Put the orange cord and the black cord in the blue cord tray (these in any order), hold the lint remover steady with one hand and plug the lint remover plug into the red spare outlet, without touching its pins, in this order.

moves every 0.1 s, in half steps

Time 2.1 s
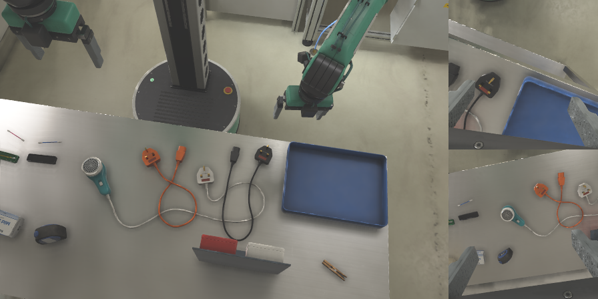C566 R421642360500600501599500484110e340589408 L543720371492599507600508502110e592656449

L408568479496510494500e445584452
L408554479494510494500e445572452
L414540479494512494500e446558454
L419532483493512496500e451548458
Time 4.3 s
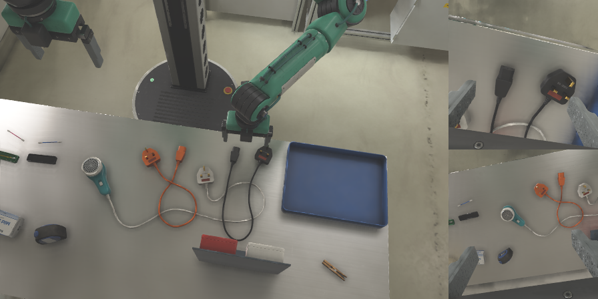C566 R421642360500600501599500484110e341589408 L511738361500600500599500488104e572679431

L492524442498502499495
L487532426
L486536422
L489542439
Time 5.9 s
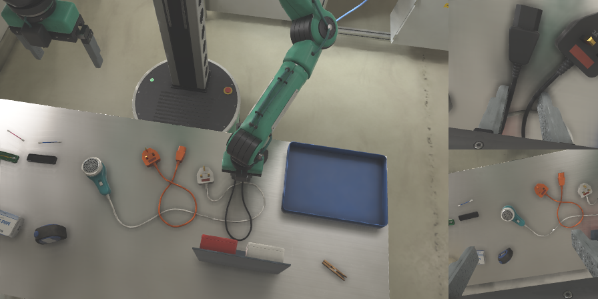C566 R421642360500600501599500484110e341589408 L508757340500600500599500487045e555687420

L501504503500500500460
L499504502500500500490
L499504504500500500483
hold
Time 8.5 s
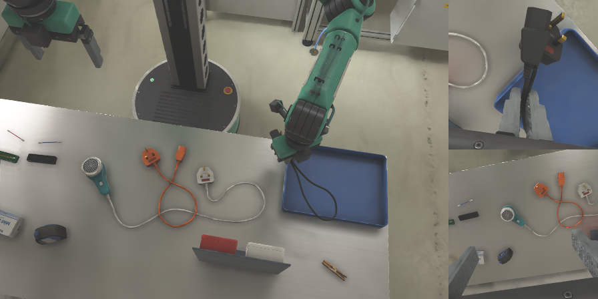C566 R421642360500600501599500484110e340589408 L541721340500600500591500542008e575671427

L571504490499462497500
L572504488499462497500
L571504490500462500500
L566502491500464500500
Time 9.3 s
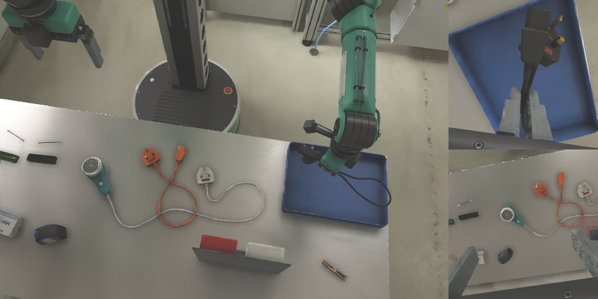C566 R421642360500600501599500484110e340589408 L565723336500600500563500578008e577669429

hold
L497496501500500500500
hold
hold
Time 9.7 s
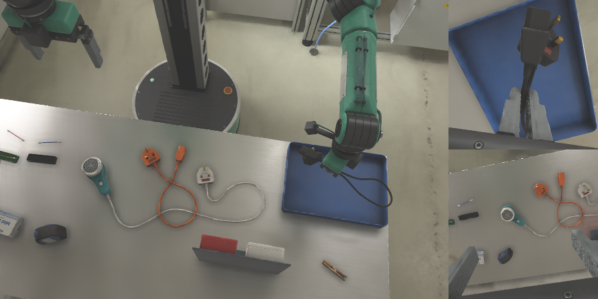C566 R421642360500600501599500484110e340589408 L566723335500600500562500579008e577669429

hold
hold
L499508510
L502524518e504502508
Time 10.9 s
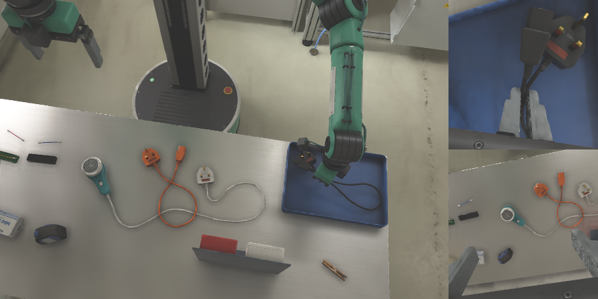C566 R421642360500600501599500484110e340589408 L566748336499600500557500582007e571677429

L493542483
L498530493499498497537
L498514499
hold
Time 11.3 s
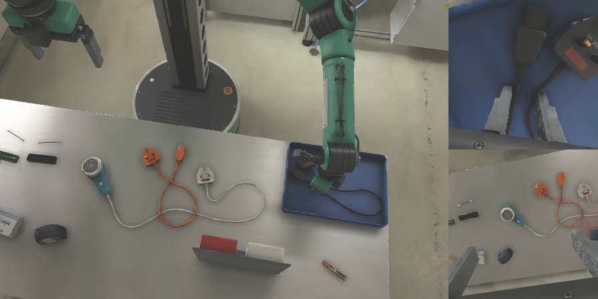C566 R421642360500600501599500484110e340589408 L565755333500600500556500583038e566680425

hold
hold
L499498502
hold
hold
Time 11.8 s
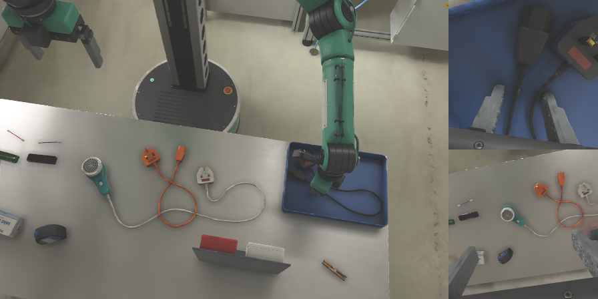C566 R421642360500600501599500484110e340589408 L565755333500600500556500583044e566680425

hold
L499484502
L499466502
L499440502
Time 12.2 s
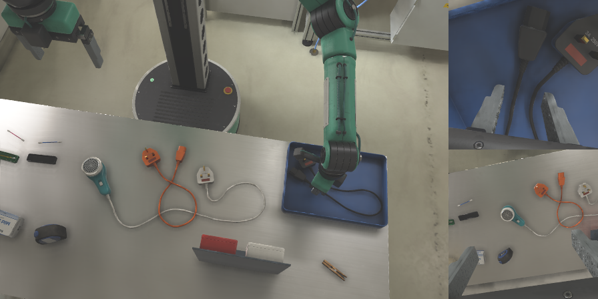C566 R421642360500600501599500484110e340589408 L565751333500600500556500583044e567679425

L497416503
L492400504500502500500
L481396506e524466498
L453412509502508501500
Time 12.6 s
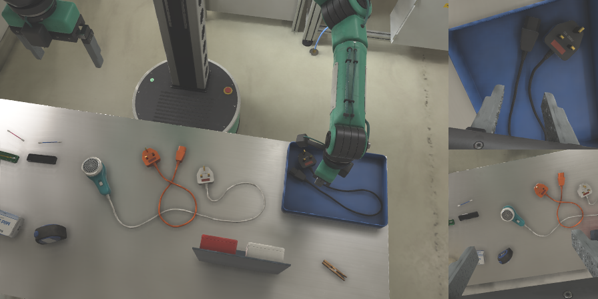C566 R421642360500600501599500484110e340589408 L563731333501600499557500582044e573673427

L424438512501512503503
L399470517499516502500
L392494519500518500500
L388508519502518501500
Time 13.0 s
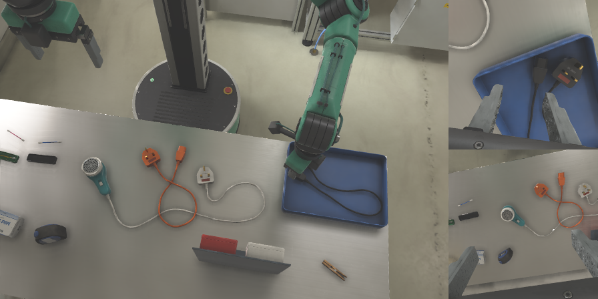C566 R421642360500600501599500484110e340589408 L542726336500600500567500574047e572674426

L389508517502518501504
L388508519500518500500
L388508519500518500500
L391510518500518500500e458524475
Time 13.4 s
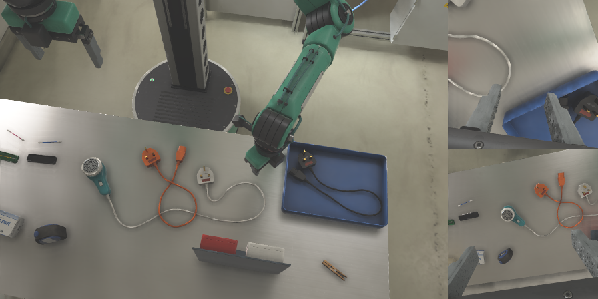C566 R421642360500600501599500484110e340589408 L522728339500600500575500566051e564680423

L391510518499518502504
L390508520499518502500
L390508520500518500500
L391508518500518500500
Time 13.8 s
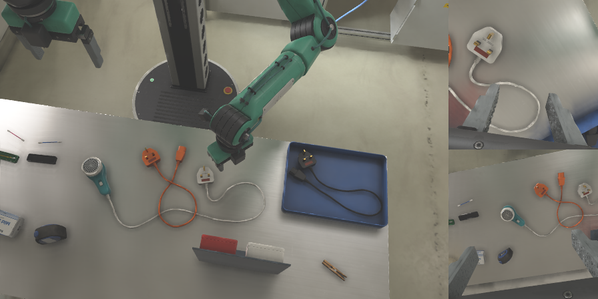C566 R421642360500600501599500484110e341589408 L496731342500600500584500555055e554685418

L391510518500518500504
L390510520500518500500
L391508518500518500500
L391508518499518502500e431512473
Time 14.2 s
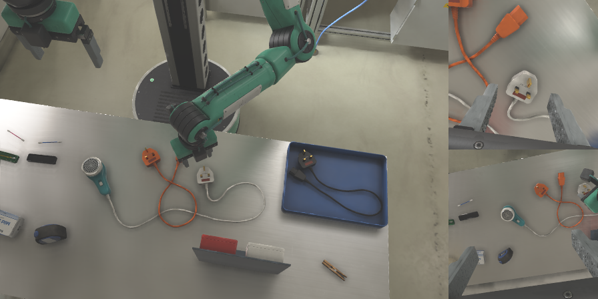C566 R421642360500600501599500484110e341589408 L473734346501600500590500543059e541690412

L392508519499516502504e429508474
L399508517500516500500e430508476
L410508516500514500500e433506480
L432504513500512500500
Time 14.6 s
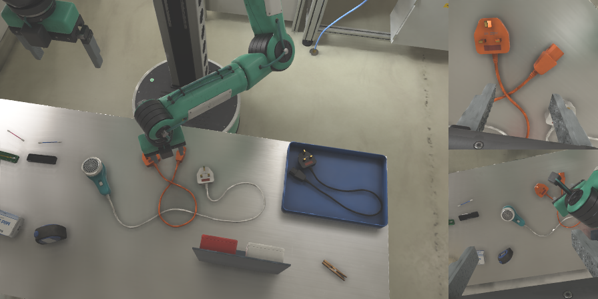C566 R421642360500600501599500484110e341589408 L453736348500600500594500533063e527692408

L459500509
L481500506499504502500
hold
hold
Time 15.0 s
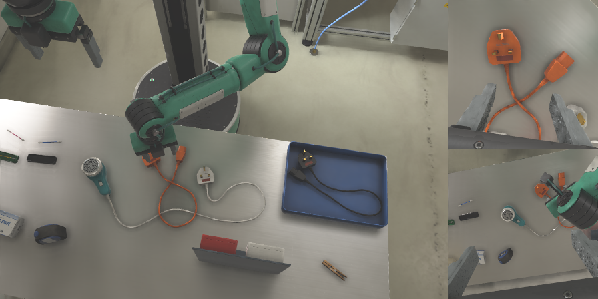C566 R421642360500600501599500484110e341589408 L450736349500600500595500530063e523692407

hold
L499498502
hold
L501502498
L505510491
L511522479500502500503
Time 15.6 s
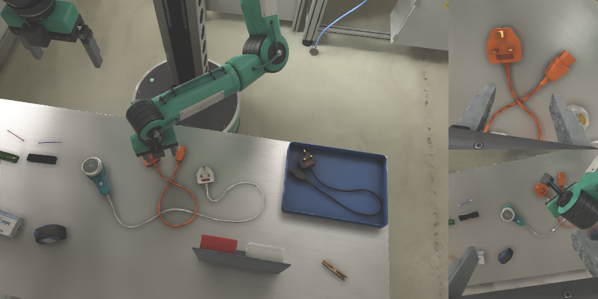C566 R421642360500600501599500484110e341589408 L450737348500600500595500530063e523692407

L516538465501504498500
L515550461
L513556467498504499500
L509554480
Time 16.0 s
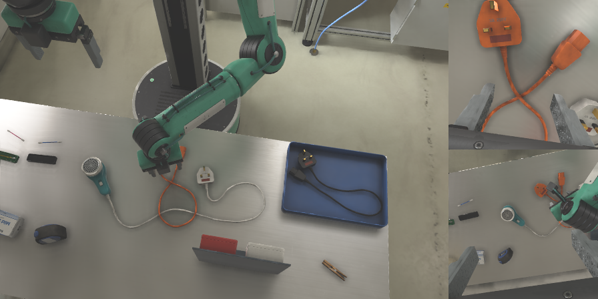C566 R421642360500600501599500484110e341589408 L453747340501600500596499528066e520692406

L506548494
L502538501
L499530502
L499520502
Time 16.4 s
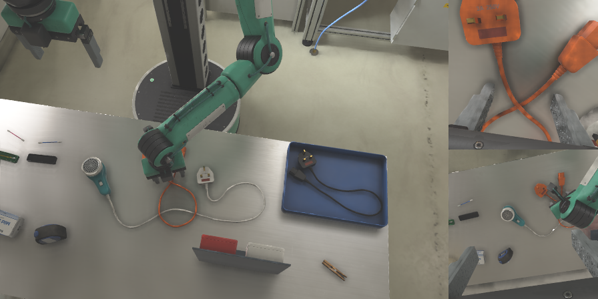C566 R421642360500600501599500484110e341589408 L454755339500600500596500527066e518693407

hold
hold
hold
L501500503500500500460
L501500503500500500460
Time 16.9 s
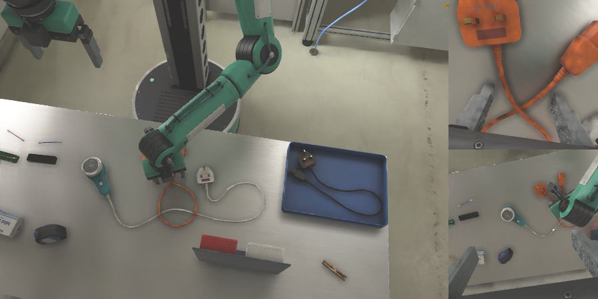C566 R421642360500600501599500484110e341589408 L454757339500600500596500527067e518694407

L501500503500500500460
L499500502500500500460
L501500503500500500490
L499500502500500500490
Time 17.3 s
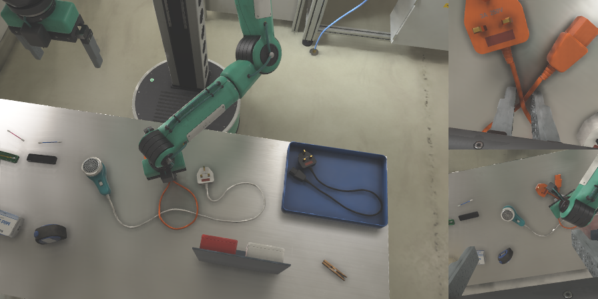C566 R421642360500600501599500484110e341589408 L454757339500600500596500527017e518694407

L501500503500500500492
L501500503500500500492
L501502503500500500495
L499500502500500500495
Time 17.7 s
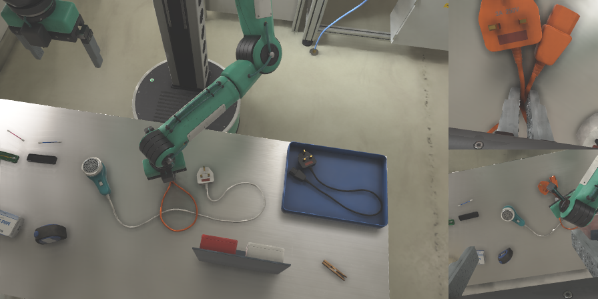C566 R421642360500600501599500484110e341589408 L454757339500600500596500527008e518694407

hold
hold
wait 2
L499488504
L500472506
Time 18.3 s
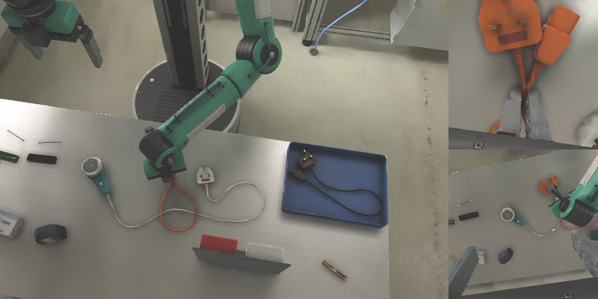C566 R421642360500600501599500484110e341589408 L454756339500600500596500527006e518694407

L501442509
L500416513e520480486
L501398515
L501390515
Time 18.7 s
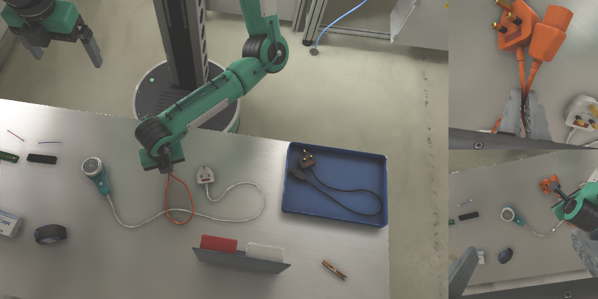C566 R421642360500600501599500484110e341589408 L454741342500600500596500527006e523691406

L504386514
L508388515501502498500
L530398512501508498500e530464479
L556416508500518500500e563446477
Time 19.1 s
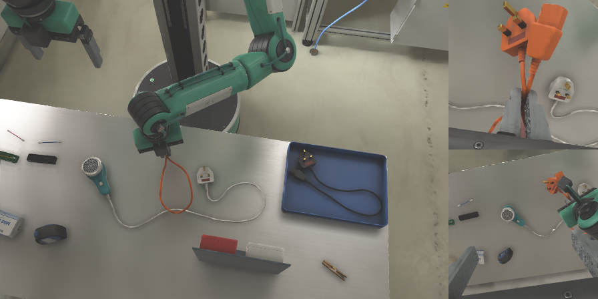C566 R420642360500600501599500484110e341589408 L457719344501600499597499525006e528685402

L584448501502528501500e584448490
L603476495502534501500e586460508
L613494492502536501500
L611498491500536500500
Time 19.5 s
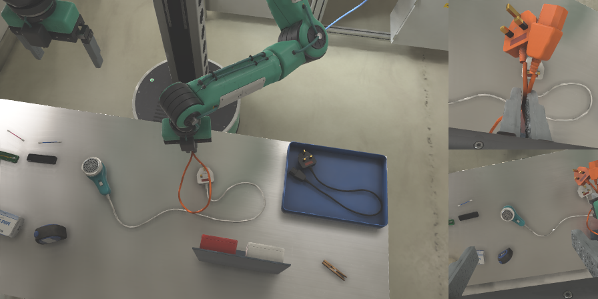C566 R421642360500600501599500484110e341589408 L477712343500600499600500502006e546676404

L608500492500536500500
L608498492502536501500
L608498492503536499500
L609498490501536498500
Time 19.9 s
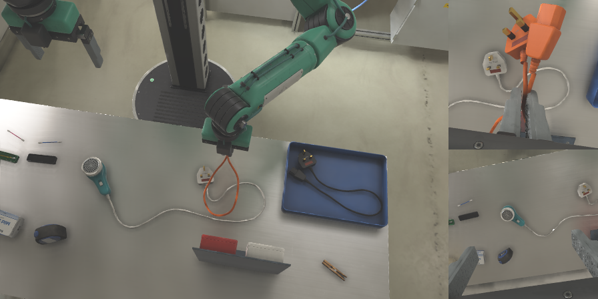C566 R421642360500600501599500484110e341589408 L500713341500600500597500476006e562670411

L609500490500536500500
L608498492500534500500
L608498494500536500500
L608498492500536500500
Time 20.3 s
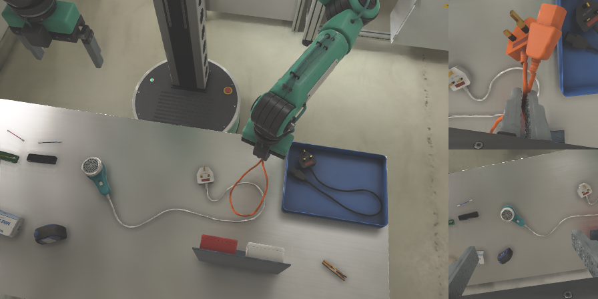C566 R421642360500600501599500484110e340589408 L523713339500600500588500452006e574663418

L608498492501536498500
L608498492499536497500
L608498492498536499500
L608498492500536500500
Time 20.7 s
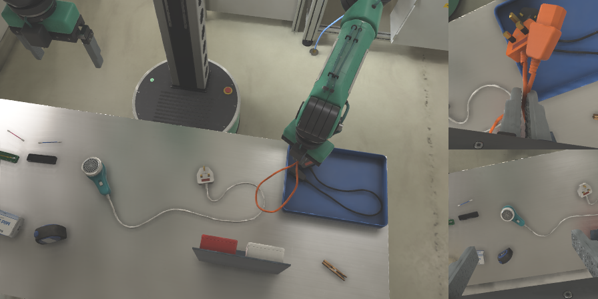C566 R421642360500600501599500484110e340589408 L547714337500600500572500431006e581656425

L608498492500536500500
L609496490501538498500
L606496492501536498500
L606496492501536498500
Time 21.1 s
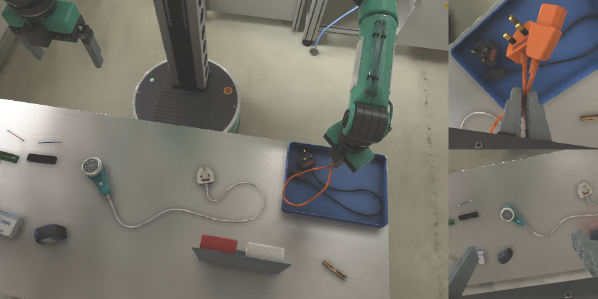C566 R421642360500600501599500484110e340589408 L567714335500600500554500416006e585652427

L597498493498534499500
L588498496498530499500
L566496497499522497500
L543496498501514498500
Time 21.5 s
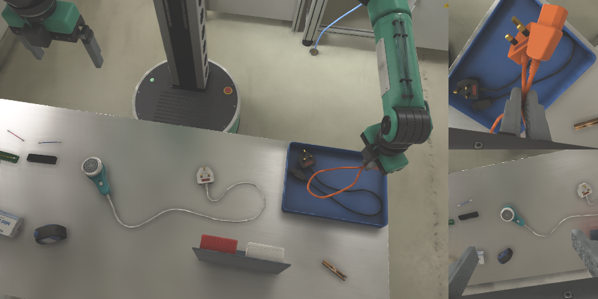C566 R421642360500600501599500484110e340589408 L588714333500600500532500405006e585651427

L519496500501508498500
hold
hold
hold
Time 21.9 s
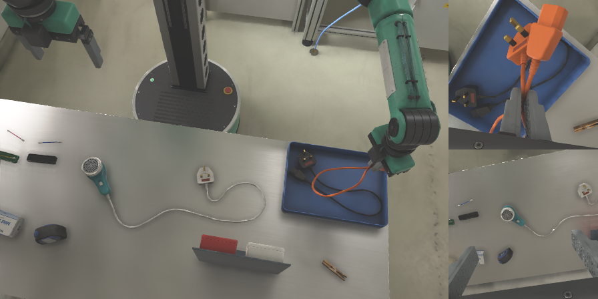C566 R421642360500600501599500484110e340589408 L591714333501600500529500404006e585650426

hold
hold
L495508509
L492522516
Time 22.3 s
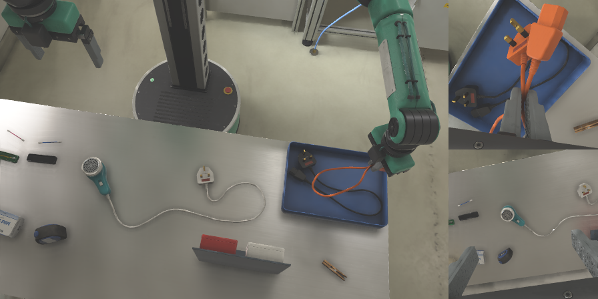C566 R421642360500600501599500484110e340589408 L591715333501600500529500404006e585651427

L488542530499502502500
L485556537
L483566539500502500500
L477566530500502500500
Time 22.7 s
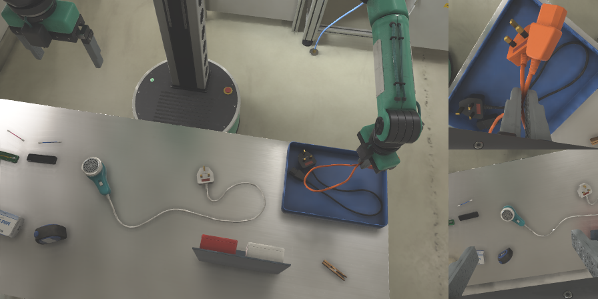C566 R421642360500600501599500484110e340589408 L588726339500600500528500404006e587653432

L468564506
L463562483
L468560476498502499500
L478560484
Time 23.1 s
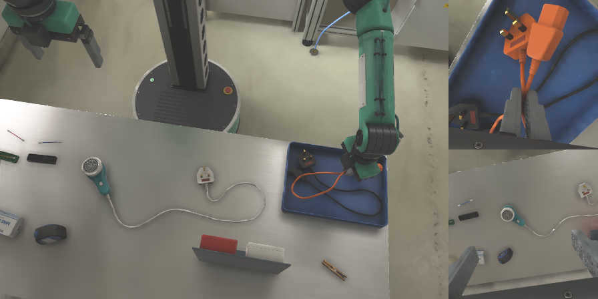C566 R421642360500600501599500484110e340590408 L582741337500600500527500404006e582661428

L489556494
L497552501
L499542502
L497532501500500500538
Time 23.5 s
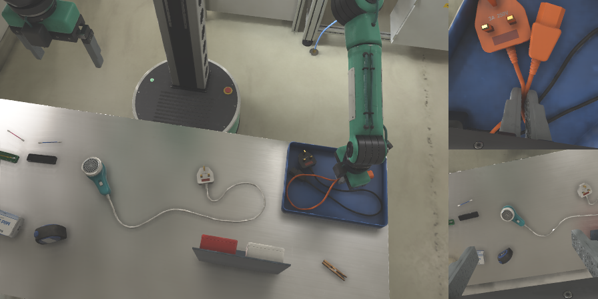C566 R421642360500600501599500484110e340589408 L581752336500600500527500404006e577666425

L497514501
hold
hold
hold
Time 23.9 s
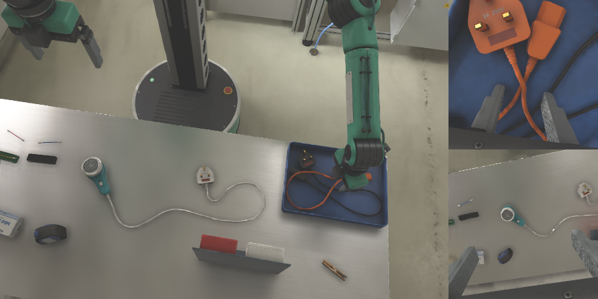C566 R421642360500600501599500484110e340589408 L581754336500600500527500404044e576668425

L499498502
hold
hold
hold
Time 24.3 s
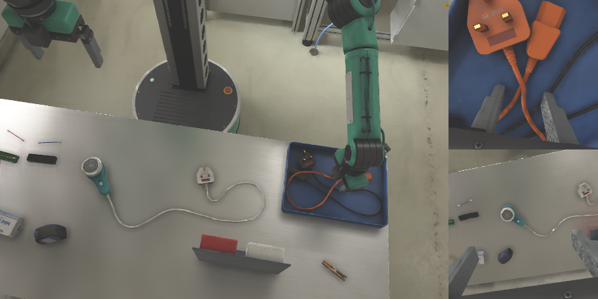C566 R421642360500600501599500484110e340589408 L581755336500600500527500404044e575668425

hold
R503506503497502495497 L499484504
R508518503497502491488 L499468504e509484499
R515536501495504484500 L497442503e518472502
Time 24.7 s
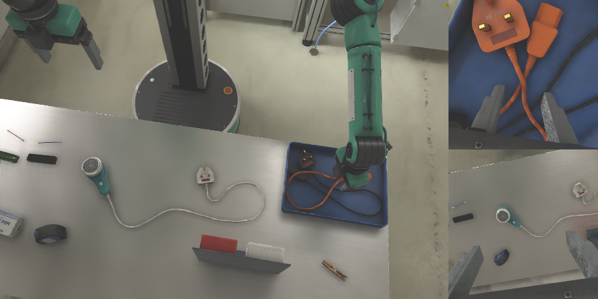C566 R422645360505600499598495483098e339591408 L581751336500600500527500404044e577666425

R522550497492506474490 L497422503
R528562497489508469500 L493404502500498500500
R531568496488510466489 L487396502497494501503
R533570496489510465500 L460410506495484503500
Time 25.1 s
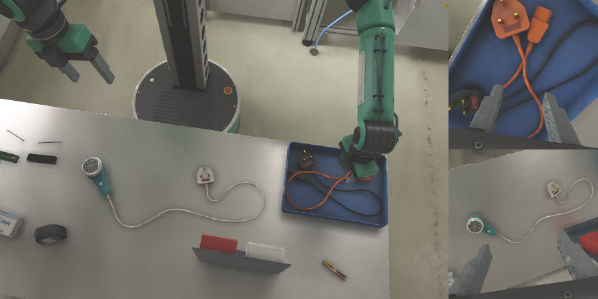C566 R429658358526596491594473478077e333602408 L579731336500600498530498405047e583658429

R533570496489508463489 L435434510494476506503
R533568496489508465500 L418466512491470508500
R534570494489510465489e477574507 L412490510491466508503
R534570494487510464500e480574508 L410506512491464508500
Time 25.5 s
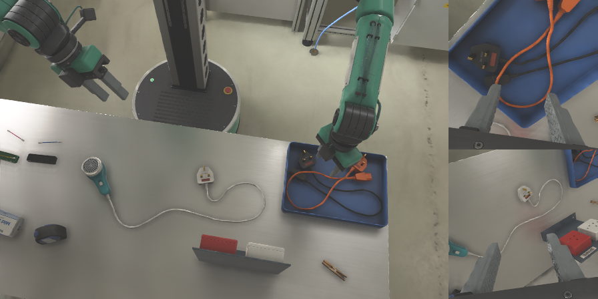C566 R436672357549585482582448475055e327618409 L562725338496600492551495414053e586655432

R531568496487510464490 L410510512491464508500e495520503
R532570498489510465500 L409512514491466508500
R532560494489508465491 L411504508489466507505
R528562497488508466500 L410510512489466507500
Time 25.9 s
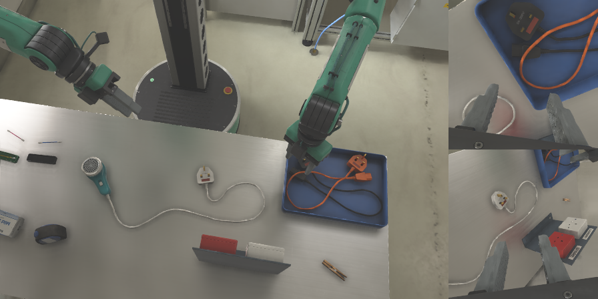C566 R444687356567569472564427475036e324633412 L543728340495599484571492430058e585659433

R525554496489508471497 L410508512489466507503
R517538499492506478500 L412506510489466507500
R510524501496504486500 L412510510491464508503
R504510501498502493500 L414510511491464508500
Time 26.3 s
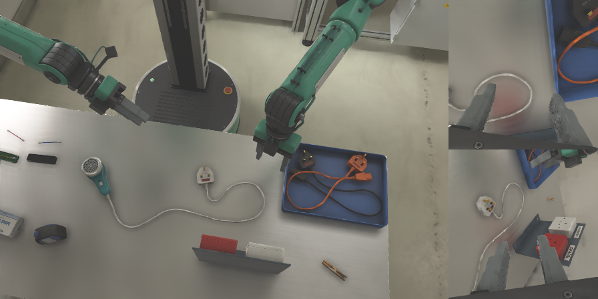C566 R447694355575558467552418476033e324646415 L525730341496597475587492451064e581666432

L411508512489466507500
L411508512489466507500
L413508513491466508505
L414508511489466507500
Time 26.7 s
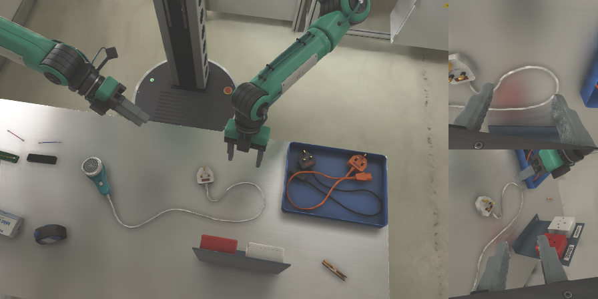C566 R447694355575557467552418476033e324647415 L507732343498595468597494475069e573676430

L412508510489464507503e445550481
L414508511489464507500
L414506511489466507500
L420508513492470506500
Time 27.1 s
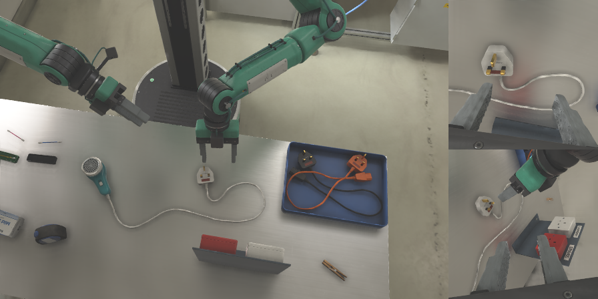C566 R447694355575557467552418476033e324647415 L489735345502592461600498500072e561686427

L431508511492472504503
L449504508494480504500
L466502506497486503500
L486500504497494501500
